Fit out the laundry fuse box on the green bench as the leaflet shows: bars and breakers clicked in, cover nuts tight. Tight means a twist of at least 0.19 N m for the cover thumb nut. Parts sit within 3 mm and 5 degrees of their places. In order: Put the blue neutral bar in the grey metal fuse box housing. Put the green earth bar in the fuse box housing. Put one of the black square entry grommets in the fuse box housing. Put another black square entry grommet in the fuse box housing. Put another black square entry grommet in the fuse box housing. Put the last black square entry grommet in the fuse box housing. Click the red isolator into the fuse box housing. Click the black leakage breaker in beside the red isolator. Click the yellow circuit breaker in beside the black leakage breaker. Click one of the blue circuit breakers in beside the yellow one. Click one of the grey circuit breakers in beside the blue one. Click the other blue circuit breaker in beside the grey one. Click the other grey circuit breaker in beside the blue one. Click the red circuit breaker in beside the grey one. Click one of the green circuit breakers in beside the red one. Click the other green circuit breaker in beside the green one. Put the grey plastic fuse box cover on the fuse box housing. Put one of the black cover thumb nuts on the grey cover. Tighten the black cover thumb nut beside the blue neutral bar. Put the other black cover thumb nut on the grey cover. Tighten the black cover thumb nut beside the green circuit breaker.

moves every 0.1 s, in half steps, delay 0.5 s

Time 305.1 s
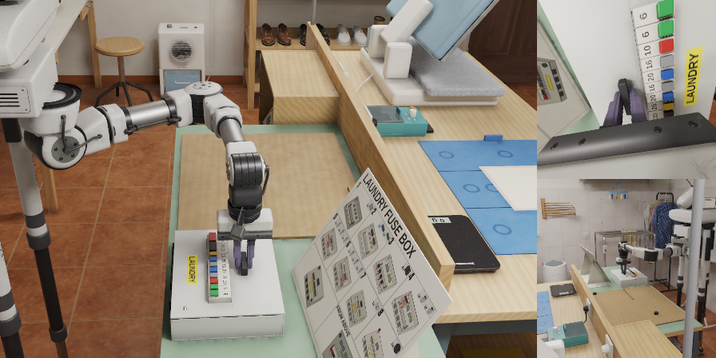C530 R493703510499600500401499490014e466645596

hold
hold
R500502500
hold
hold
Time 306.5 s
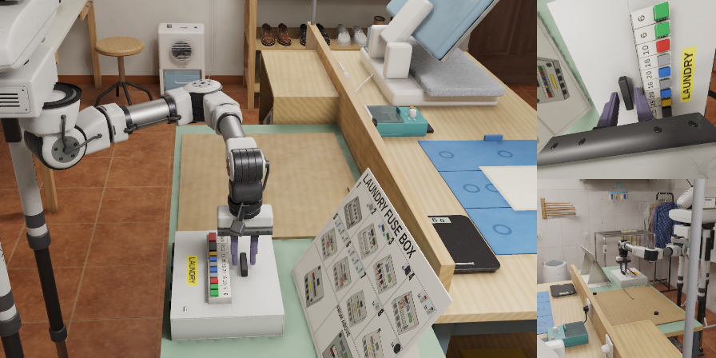C530 R494696511499600500400499491027e465642597

R591498614500560500500
R598498607502562498500
R606500599502564498500
R613500592502564498500
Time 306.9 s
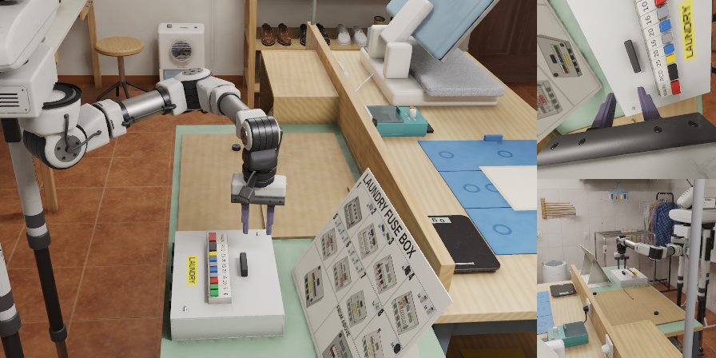C530 R504689529499600500401499513039e458640606

R620500581502562498500
R625500573502558498500
R622506561502548498500
R611516548502538498500
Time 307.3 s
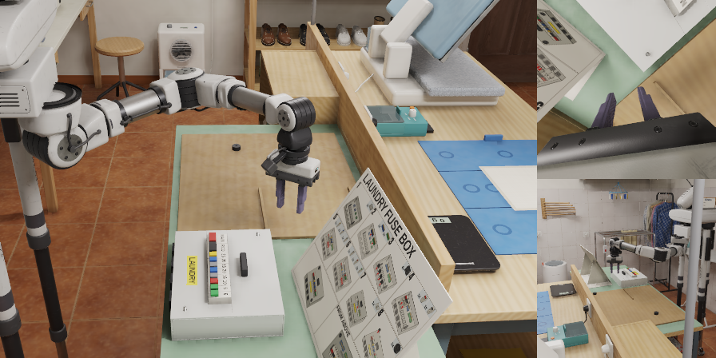C530 R524689551499600499416500554039e455642609

R579546531502524498500
R547574514502514498500
R523584506
R510570501
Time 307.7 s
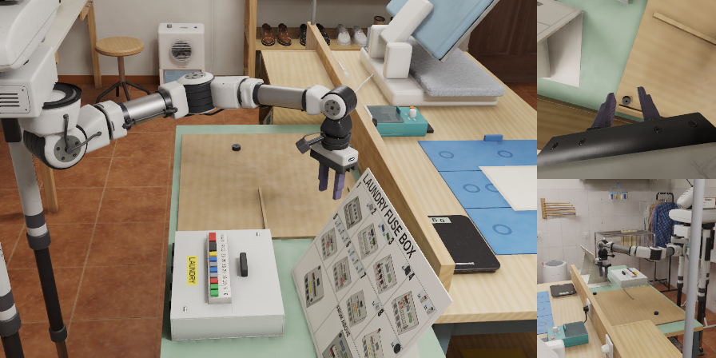C530 R549690567499600499445500583039e465641597

R502544498
hold
hold
hold
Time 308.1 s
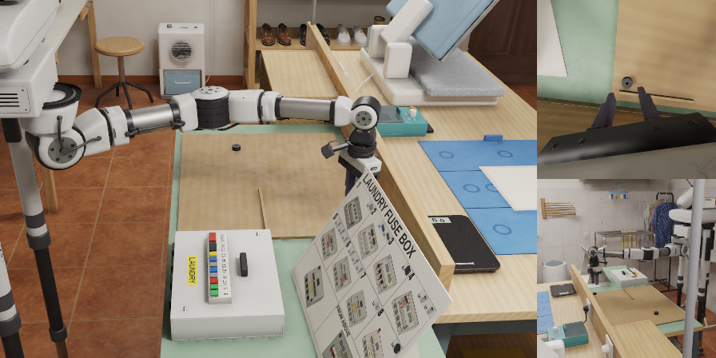C530 R560702572499600499455500589039e471646586

hold
hold
hold
R500512500
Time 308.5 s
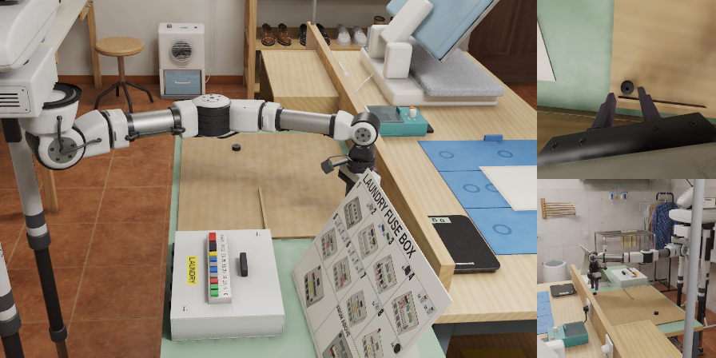C530 R560708572500600500455500589039e471649587

R498524500
R498534502
R498532502
R498528502
R500518500
R500510500
hold
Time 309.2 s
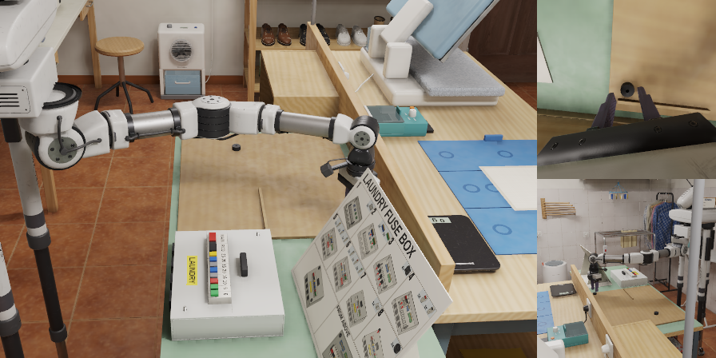C530 R560712572500600500455500589039e471651587

hold
hold
R500500500500500500462
hold
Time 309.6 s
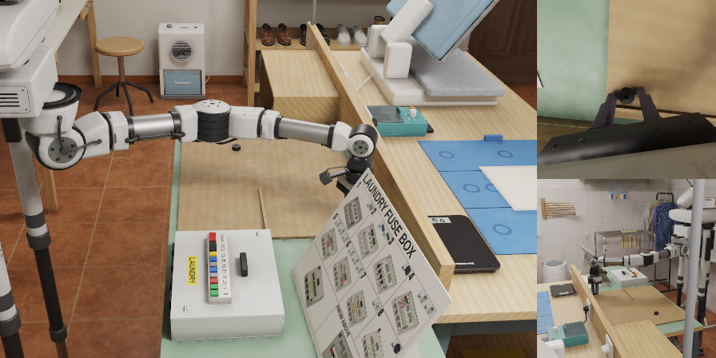C530 R560716572500600500455500589039e471653587

hold
hold
hold
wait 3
R500486500
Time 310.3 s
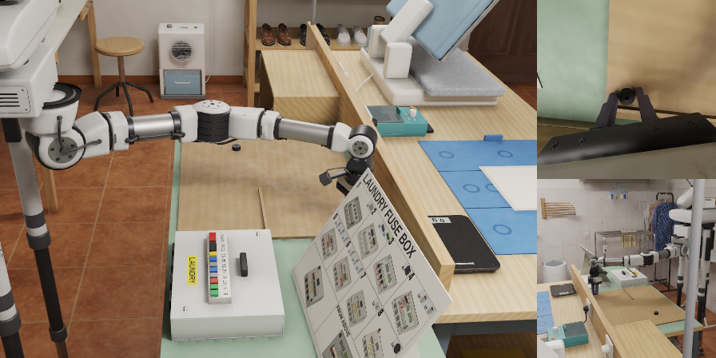C530 R560716572500600500455500589024e471653587

R500466500
R500430500
R500402500500496500500
R500390500500484500500
R498402498500470500500
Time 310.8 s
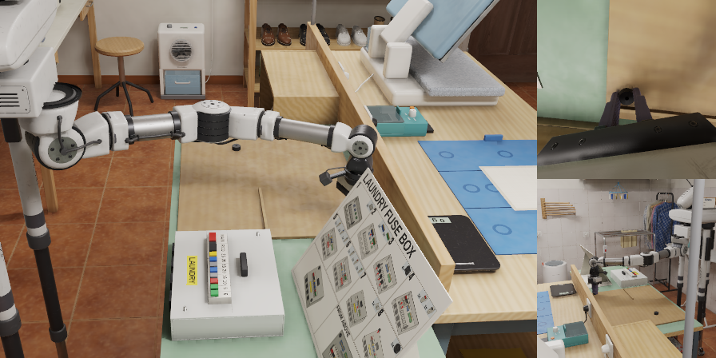C530 R560716572500600500455500589023e471653587

R498436500500448500500
R500468500500430500500
R498490498498420500500
R496498496498418500500e497506506
